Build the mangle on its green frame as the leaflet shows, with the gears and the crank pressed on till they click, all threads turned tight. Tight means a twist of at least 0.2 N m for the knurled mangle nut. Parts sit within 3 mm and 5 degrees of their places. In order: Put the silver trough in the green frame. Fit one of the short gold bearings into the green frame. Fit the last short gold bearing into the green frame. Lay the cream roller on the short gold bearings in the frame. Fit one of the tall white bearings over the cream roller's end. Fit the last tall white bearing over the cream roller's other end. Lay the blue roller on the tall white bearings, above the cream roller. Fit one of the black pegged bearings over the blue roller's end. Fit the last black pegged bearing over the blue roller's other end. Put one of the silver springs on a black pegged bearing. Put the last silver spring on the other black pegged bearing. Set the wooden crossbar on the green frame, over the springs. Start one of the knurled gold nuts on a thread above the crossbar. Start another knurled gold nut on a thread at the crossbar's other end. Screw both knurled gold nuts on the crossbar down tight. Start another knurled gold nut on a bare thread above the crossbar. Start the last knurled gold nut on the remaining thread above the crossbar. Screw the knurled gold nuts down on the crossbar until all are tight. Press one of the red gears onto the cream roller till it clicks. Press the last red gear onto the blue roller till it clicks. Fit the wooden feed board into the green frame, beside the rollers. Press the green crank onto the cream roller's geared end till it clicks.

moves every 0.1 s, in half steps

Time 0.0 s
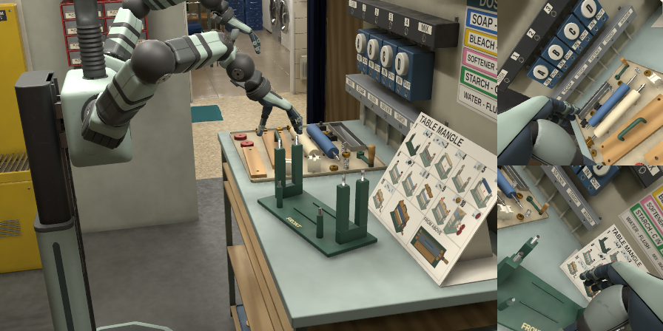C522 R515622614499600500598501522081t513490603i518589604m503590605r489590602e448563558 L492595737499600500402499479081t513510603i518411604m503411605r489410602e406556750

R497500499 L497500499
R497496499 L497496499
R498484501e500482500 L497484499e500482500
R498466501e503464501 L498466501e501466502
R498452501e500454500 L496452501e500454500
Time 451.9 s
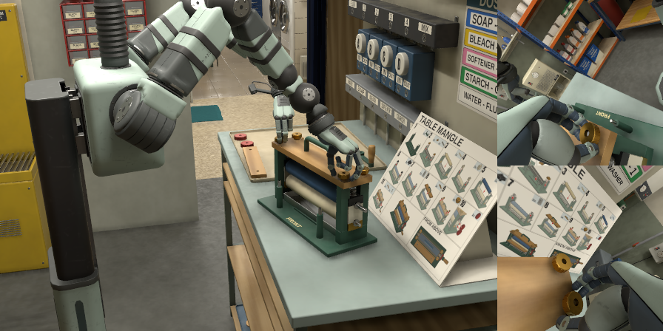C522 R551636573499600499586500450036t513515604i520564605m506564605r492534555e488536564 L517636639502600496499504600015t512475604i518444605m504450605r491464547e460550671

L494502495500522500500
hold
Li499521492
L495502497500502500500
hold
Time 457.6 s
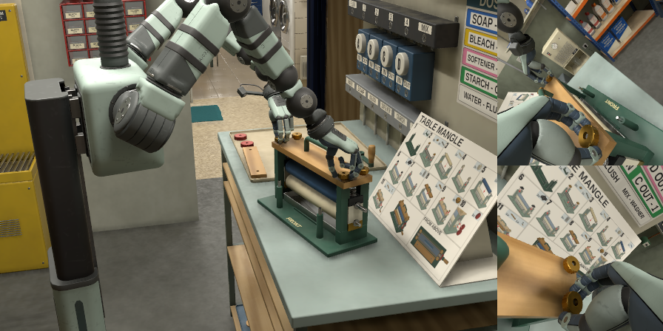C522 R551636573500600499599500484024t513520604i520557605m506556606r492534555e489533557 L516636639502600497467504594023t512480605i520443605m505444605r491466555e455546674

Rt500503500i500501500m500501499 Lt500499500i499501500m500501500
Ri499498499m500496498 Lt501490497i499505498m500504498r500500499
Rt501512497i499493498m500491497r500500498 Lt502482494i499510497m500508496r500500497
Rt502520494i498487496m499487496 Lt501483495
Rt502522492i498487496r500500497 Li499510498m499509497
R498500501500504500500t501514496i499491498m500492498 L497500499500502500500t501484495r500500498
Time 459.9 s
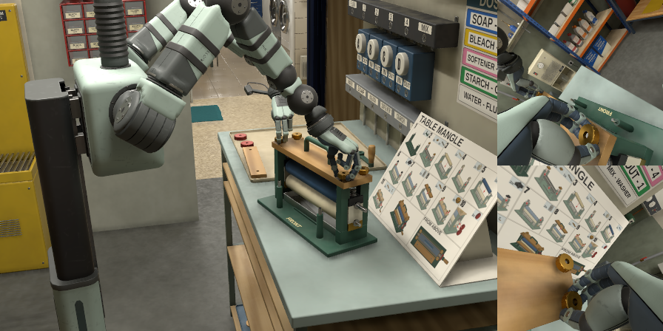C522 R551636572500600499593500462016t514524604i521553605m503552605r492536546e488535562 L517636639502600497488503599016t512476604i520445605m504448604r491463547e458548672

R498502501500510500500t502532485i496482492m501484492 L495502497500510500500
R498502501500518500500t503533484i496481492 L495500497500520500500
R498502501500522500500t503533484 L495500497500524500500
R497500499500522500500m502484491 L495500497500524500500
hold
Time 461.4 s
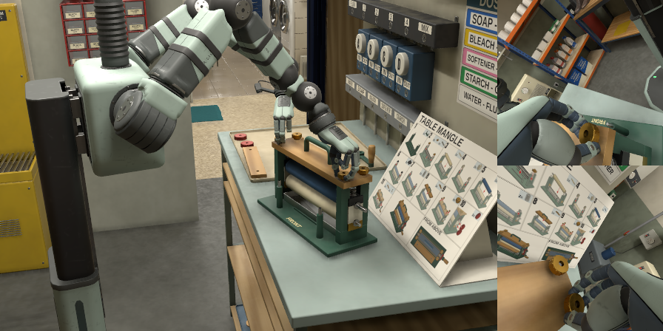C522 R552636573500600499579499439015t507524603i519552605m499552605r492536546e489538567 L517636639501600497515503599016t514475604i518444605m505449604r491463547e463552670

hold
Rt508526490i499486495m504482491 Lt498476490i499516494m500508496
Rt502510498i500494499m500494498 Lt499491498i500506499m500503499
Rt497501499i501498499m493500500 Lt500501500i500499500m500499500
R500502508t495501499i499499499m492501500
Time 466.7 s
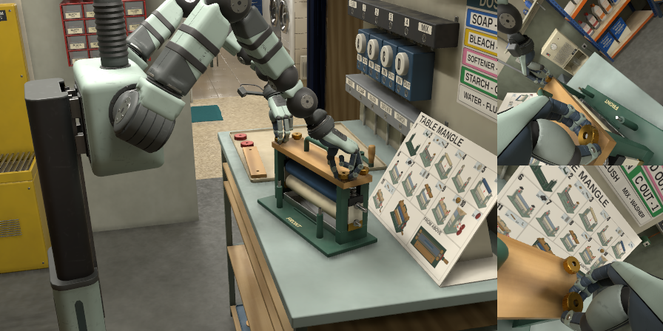C522 R552636573500600500599500484018t511523604i520554605m505554605r492534551e489533557 L516636639502600497467503594019t514477605i520445606m505446605r491466550e455545673

R497502499500506500500t507532485i498484494m500485493r500500498 L497500499500506500500t502467485i497519493m499515493r500499498
R497502499500514500500t507534484i498483494m500484493 L497500499500516500500t503465483i497520492m499516492
R497502499500520500500t507535483i498482493m499483492r500501498 L497500499500522500500t503464483i497521492r500499499
R497502499500524500500 L495500497500524500500m500516492r500499499
R497502499500520500500 L495500497500520500500
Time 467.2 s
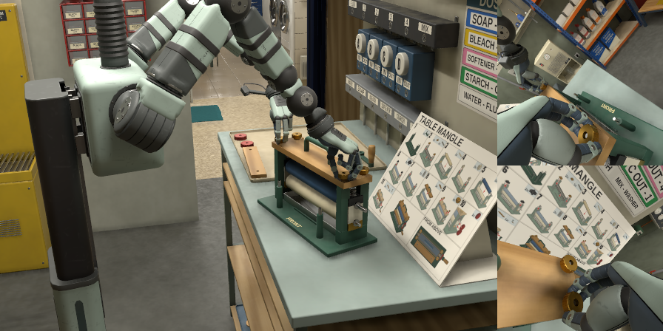C522 R551636573500600500596500471016t509524604i522553605m504554605r492535548e488534560 L516636639502600497480503598017t516476605i523446606m505446605r491464547e457547673

Rt510534483r500501499
Lt499465482
hold
Rt512535483i495483493
R497500499500506500500 L495500497500506500500
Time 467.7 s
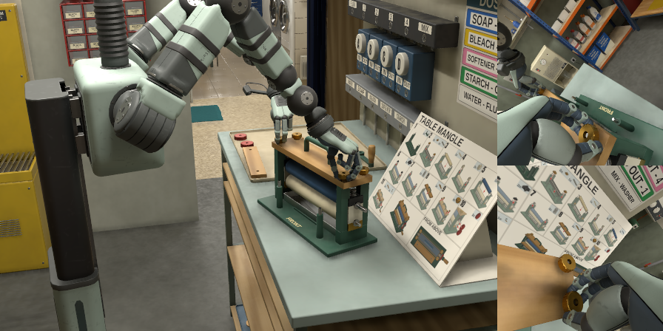C522 R551636572500600499594500467016t509524604i523552605m502553605r492536547e488534560 L517636639502600497484503599017t517476605i524446606m506447605r491464547e458548672

R497502499500516500500 L495500497500516500500
R500502500500522500500i494481492m502485493 L495502497500524500500
R500502500500524500500 L495502497500526500500
R498502501500520500500 L495500497500520500500t497464482m498515493
Rt514535482
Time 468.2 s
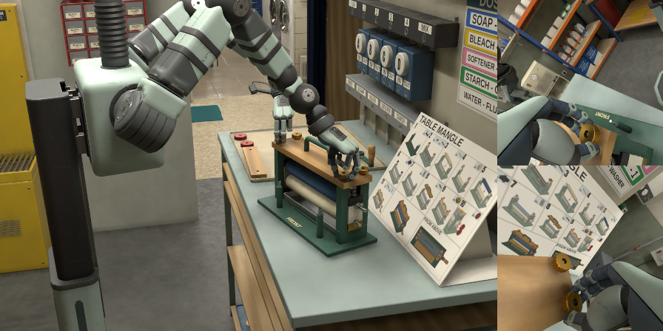C522 R551636572499600499587500452016t507524604i520554605m504552605r492536547e488536564 L517636639502600497501503600015t513475604i524446606m505449604r491464547e460550671

Lt502466483i493521491m499513494
hold
hold
R498502501500512500500t515535482 L495500497500512500500
R497502499500520500500 L497500497500522500500
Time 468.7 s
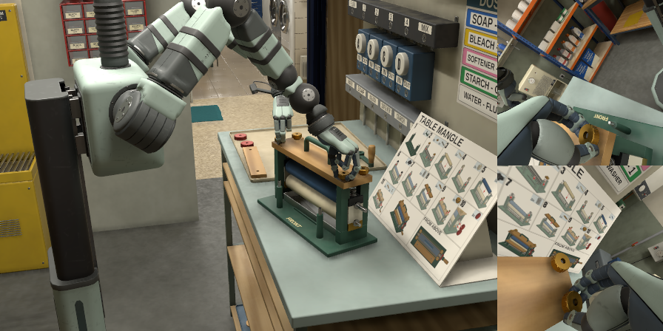C522 R551636572500600499585500447016t508524604i520554605m504552605r492536547e488536564 L517636639502600496506503600016t512475604i518445606m505448605r491464547e461550671

R497502499500516500500
R497502499500508500500t516535482 L495500497500506500500
hold
hold
R497502499500512500500 L495502497500512500500
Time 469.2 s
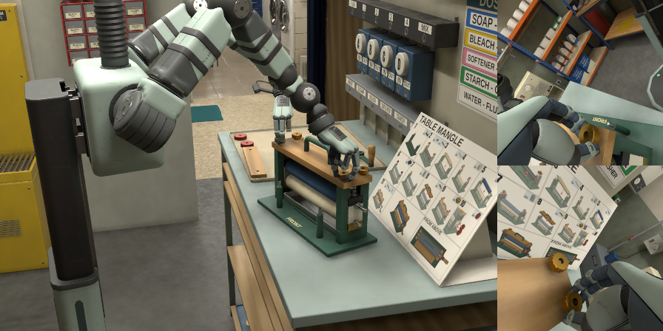C522 R551636572500600499582500443017t512524604i520554605m504553605r492536547e489537565 L517636639502600496512503599016t513475604i517445606m505449605r491464547e462551670

R497502499500522500500 L495502497500520500500
R497502497500518500500 L495500497501516502500
hold
Lt499465483i500523491
hold
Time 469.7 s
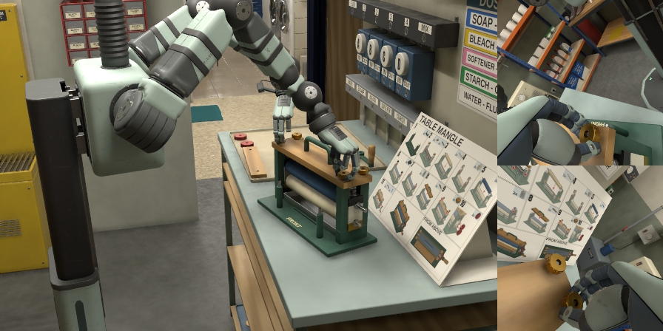C522 R552636573500600499577500436017t515524604i519554605m504553605r492536547e489538567 L517636639501600496521503598016t515475605i522445606m505450604r491464547e464553669

Rt507535482 Lt498473489i499518494m499509496
Lt499490497i495507498m499503499
Lt501500500i494499500m500499500
Lt501500500i497499500m501499500
Lt501500500i498499500m501499500
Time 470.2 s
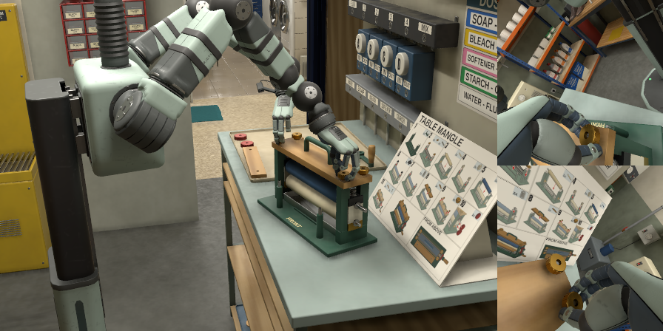C522 R552636573500600499577500436017t515524604i519554605m504553605r492536547e489538567 L517636639501600496521504598021t514478605i519443606m505448605r491464547e464553669

L496502499i499499500m500499500
Rt506535483 Lt501502499i499497499m500497499
Lt500505499i499494499m500493499r500501502
Lt499509499i501492499m500488499r500502505
Lt498506500i502495500m500490500r500502506
Lt498503500i502499500m500495501r500501505
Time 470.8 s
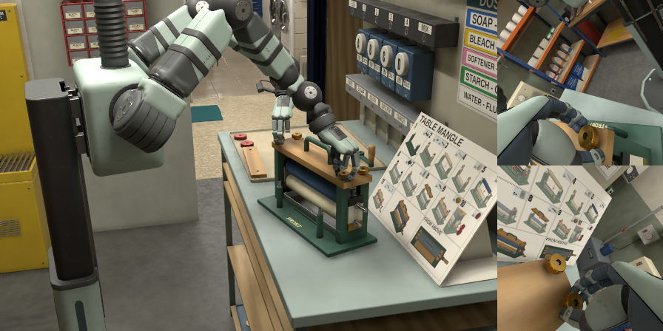C522 R552636573500600499577500436017t515524604i519554605m504553605r492536547e489538567 L516636639501600496521504598035t514484604i518436605m505438604r491466550e464553669

Rt505534483 Lt499500500m500500501r500500504
hold
hold
L497500499499498498500
hold
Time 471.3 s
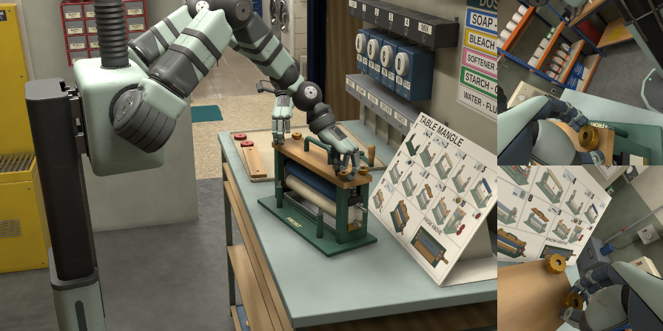C522 R552636573500600499577500436017t514524604i519554605m504553605r492536547e489538567 L516636639501600496520504598037t513486604i520436605m505436605r491466555e464553669

hold
hold
R497502497501512502500
R497502497501522502500
Rt505534483
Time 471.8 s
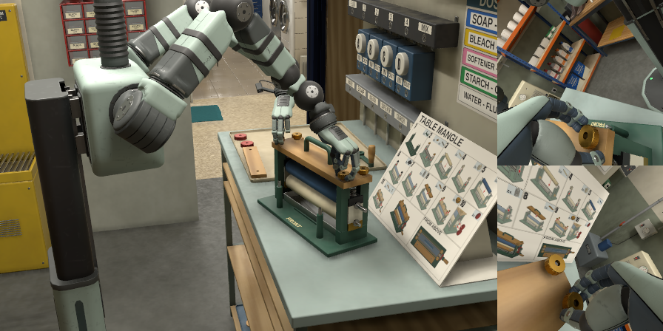C522 R552636573499600500572501431017t513524604i519553605m504554605r492536547e490539568 L516636639501600496520504598037t513486604i520436605m505436605r491466555e463553669

R497502497498508501500
hold
R496502495500502500500
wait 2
Rt505527489i498485494m501486494
Rt502509498i499495499m501495499
Rt500499500i500501500m499500500
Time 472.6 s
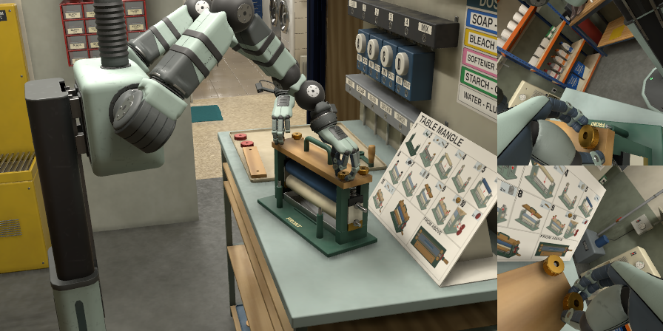C522 R552636573499600499570500429018t512524604i520553605m504554605r492536547e490540568 L516636639501600496520504598037t513486604i520436605m505436605r491466555e463553669

Rm499501500
Ri499501500
Rt500500499i499500500m500501500
Rt500498500i499502500m500503500
Rt500494500i500506500m501507500r500499502
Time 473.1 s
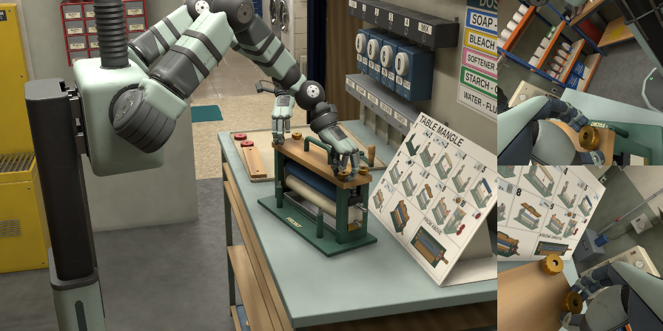C522 R552636572499600499570500428024t512520604i519557606m503557605r492536547e490540568 L516636639501600496520504598037t513486604i520436605m505436605r491466555e464553669

Rt501491500i500510499m501508500r500499504
Rt501494500i500506500m501505500r500500505
Rt501498500i500502500m501502500r500499505
Rr500499504
Rr500499503
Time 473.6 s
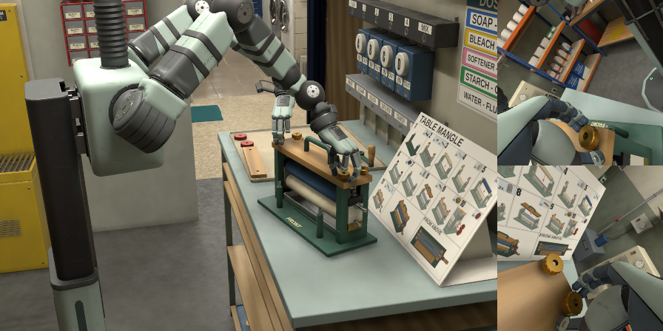C522 R552636572499600499570500428037t513514604i519564606m505563606r492534554e490540568 L516636639501600496520504598037t513486604i520436605m505436605r491466555e464553669

Rt500501500r500500502
R497500499500498500500
hold
hold
R498478501 L497478499
R497454497500498500500 L496454501
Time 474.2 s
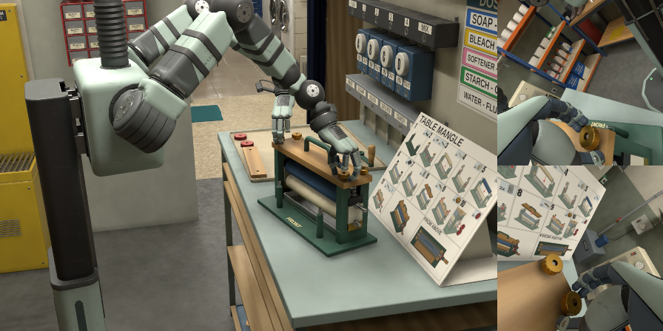C522 R552635573499600499570500429036t513515604i519563606m505563606r492534555e489539568 L517634639501600496520504598037t513486604i520436605m505436605r491466555e463552669

R491438478500492500500 L481440512500492500500
R484438457500484500500 L460438527501484502500
R479452431501474497500 L439454546500476500500e425448534
R475472412501466497500 L425476561500468500500e411452538
R472482404500462500500 L416486568501464502500e406458533
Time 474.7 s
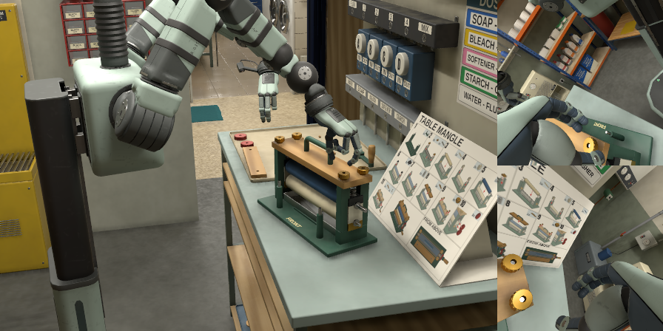C522 R548621559500600500582500443036t513515604i519563606m505563606r492534555e480526553 L505622648502600496503504600037t513486604i520436605m505436605r491466555e446539675

R472484404500462500500 L415486570501464502500e404462528
R472484404500462500500 L417488570503464501500e402468522
R473486406500464500500 L420488565503466501500e404474515
R477490426500470500500e458486440 L432490552501472502500e423482507
R483494445500478500500e459484536 L448492541501478502500
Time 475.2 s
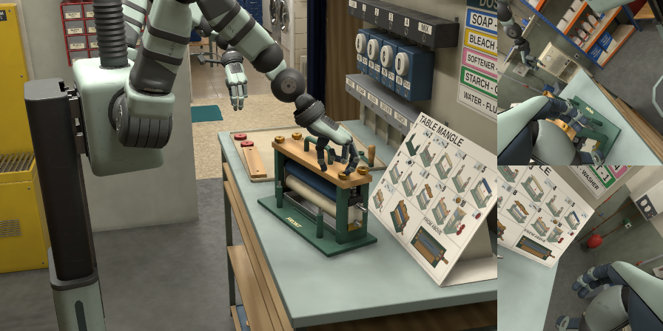C522 R541617535500600500596500473036t513515604i519563606m505563606r492534555e470519528 L484618665502600498472503596037t513486604i520436605m505436605r491466555e421532681

R488492455500482500500e468488564 L459496538501482502500
R488492460500482500500e480494538 L458498540501482502500
R487492458500482500500e489496512 L445494544501478502500e475474468
R486492456500484500500e494498502 L434488550503472501500e504458440
R490496468500490500500e497498497 L439488546502474499500e514466445
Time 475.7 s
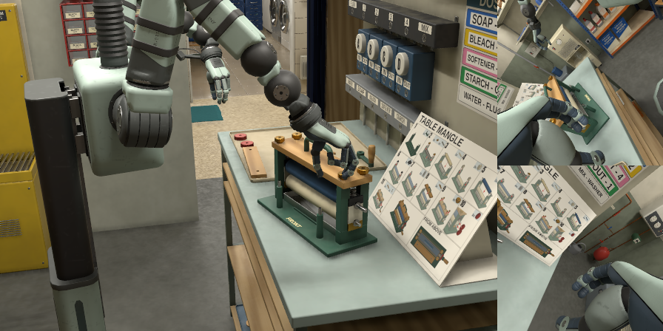C522 R538615524500600500599500489036t513515604i519563606m505563606r492534555e465517536 L471616678501600499452502588037t513486604i520436605m505436605r491466555e413526674

Re499500498 L452492536500480500500e509482468
L470498524501488502500e504492486
R499502503500500500500 Le503498495
hold
hold
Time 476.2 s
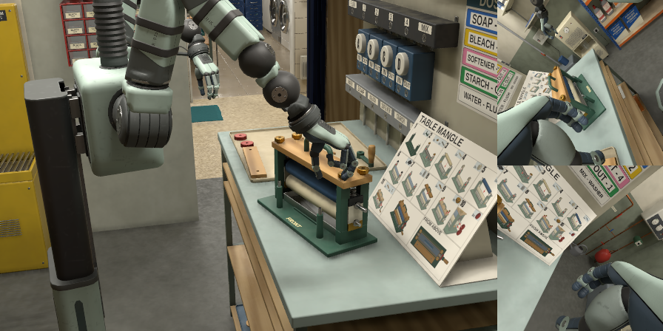C522 R538615523500600500600500491036t513515604i519563606m505563606r492534555e465517536 L464615683501600499444501583037t513486604i520436605m505436605r491466555e414523670

hold
hold
L498502501
R498502501 L499504503
hold
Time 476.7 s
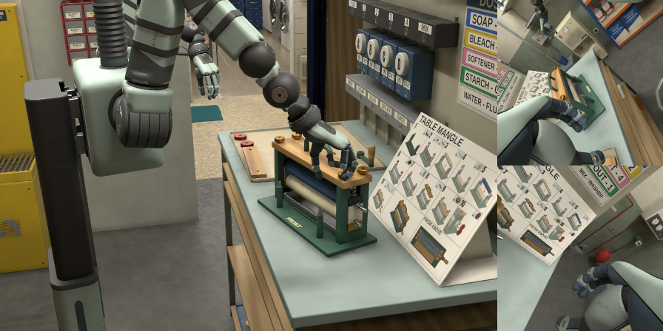C522 R538615523500600500600500491036t513515604i519563606m505563606r492534555e465517536 L465615683501600499444501583037t513486604i520436605m505436605r491466555e414523670

hold
hold
R497504518500492500500t500499500i500501500m500501500e503502518
R495504539500482500500e506504538
R493504559500474500500e506506553
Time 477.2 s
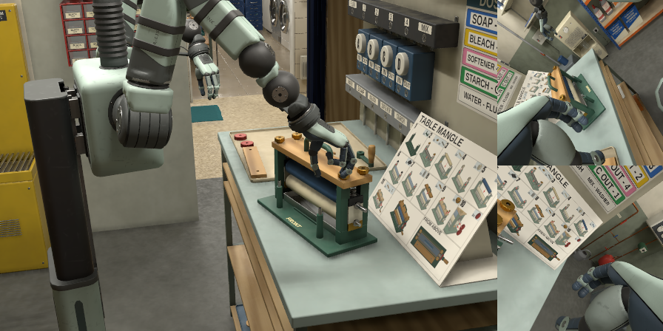C522 R537615528500600500600500499037t513514604i519564606m505564606r492534555e465517540 L465615683501600499444501583037t513486604i520436605m505436605r491466555e415524670

R493504573500468500500e506510561
R493506580500464500500e505512557
R492506582502464499500e501508537
R492504582502464499500
R492506582502464499500
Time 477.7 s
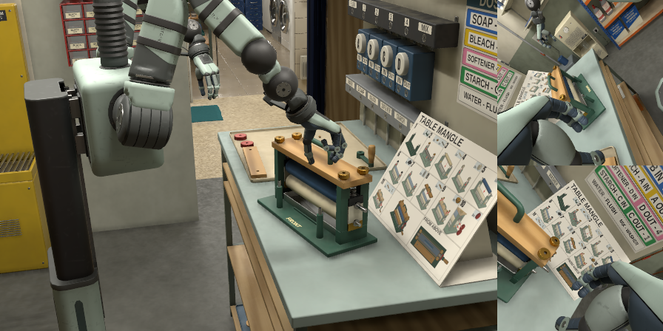C522 R536616550500600500595500531038t513514604i519564606m505564606r492534555e466520552 L465615683501600499444501583037t513486604i520436605m505436605r491466555e414524670

R492506582500464500500
R494506581500464500500e505502503
R494504581500462500500e509502501
R492504582502462499500e511506509
R492506582502464499500
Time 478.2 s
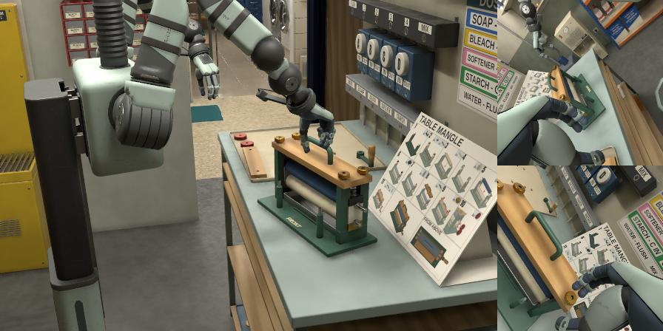C522 R534617573500600500579500562038t513514604i519564606m505564606r492534555e467521555 L465615683501600499444501583037t513486604i520436605m505436605r491466555e415523670

R492506582501464502500
R494506581500464500500
R494504581502464499500e521510506
R491506580502464499500e527510498
R491504580502464499500e528514504
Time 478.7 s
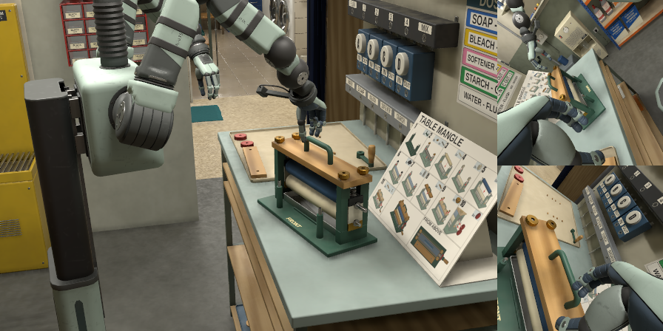C522 R533618595500600500554500584038t513514604i519564606m505564606r492534555e473524558 L465615683501600499444501583037t513486604i520436605m505436605r491466555e415524670

R493506580500464500500
R492510582500464500500e534522515
R492512582500464500500e540524507
R493512580502464499500
R493512578502464499500
